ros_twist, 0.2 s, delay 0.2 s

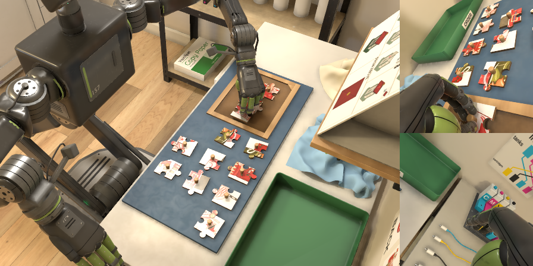R 441 -449 227, 0 0 -100, 100 0 0, 96, tips 15 -12 123, 21 106 124, 4 106 125, -13 107 122, -28 104 102. L 464 202 50, 5 -7 -100, -68 73 -9, 6, tips 15 -36 124, 24 -57 126, 6 -57 125, -10 -40 63, -21 -40 56. Base. Camera 792 -642 1010, -32 55 -77, 86 50 0

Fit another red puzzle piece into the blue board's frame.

right_twist: {linear: {x: 0.000, y: 0.001, z: 0.001}, angular: {x: 0.00, y: 0.00, z: 0.00}}
right_gripper: {position: 0.096}
right_thumb: {thumb_x: 0.000, thumb_y: 0.000, thumb_z: 0.000}
right_index: {index_x: 0.000, index_y: 0.000, index_z: 0.000}
right_middle: {middle_x: 0.000, middle_y: 0.000, middle_z: 0.000}
right_ring: {ring_x: 0.000, ring_y: 0.000, ring_z: 0.000}
right_little: {little_x: 0.000, little_y: 0.000, little_z: 0.000}
left_twist: {linear: {x: -0.001, y: 0.009, z: -0.018}, angular: {x: -0.23, y: -0.03, z: 0.00}}
left_gripper: {position: 0.003}
left_thumb: {thumb_x: 0.000, thumb_y: 0.000, thumb_z: 0.000}
left_index: {index_x: 0.000, index_y: 0.000, index_z: 0.000}
left_middle: {middle_x: 0.000, middle_y: 0.000, middle_z: 0.000}
left_ring: {ring_x: 0.000, ring_y: 0.000, ring_z: 0.000}
left_little: {little_x: 0.000, little_y: 0.000, little_z: 0.000}
cmd_vel: {linear: {x: 0.000, y: 0.000}, angular: {z: 0.00}}
